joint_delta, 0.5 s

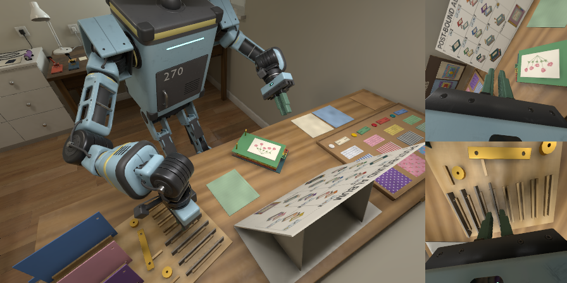R joints 72 41 -42 83 56 -106 -66, 552 -359 60, 0 -5 -100, -100 -1 0, 16. L joints 62 40 -44 128 -151 72 -29, 531 127 183, 76 -37 -54, -62 -13 -78, 10. Torso joints 456. Base. Camera 803 -449 600, -55 47 -69, 67 74 -3

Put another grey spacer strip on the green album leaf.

R481494493483488530493484
